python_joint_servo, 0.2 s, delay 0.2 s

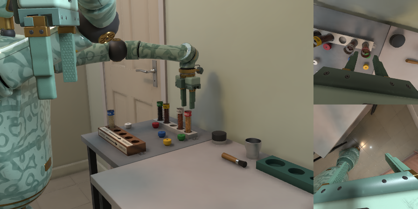R joints 122 -14 64 103 0 148 19, 346 -453 1192, 0 0 -100, 0 -100 0, 110. L joints 107 37 -105 54 132 -101 77, 635 360 939, 1 0 -100, 50 -87 0, 44. Torso joints 271. Base. Camera 466 -880 1261, 3 97 -25, 100 -4 -3
right.servo_j([2.129, -0.241, 1.125, 1.797, -0.005, 2.588, 0.339])
right.gripper.move(0.110)
left.servo_j([1.860, 0.649, -1.828, 0.940, 2.296, -1.763, 1.339])
left.gripper.move(0.044)
torso.move(0.271)
base.move(0.000, 0.000, 0.000)

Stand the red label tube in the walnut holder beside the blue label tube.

left.servo_j([1.793, 0.644, -1.818, 0.923, 2.243, -1.690, 1.299])
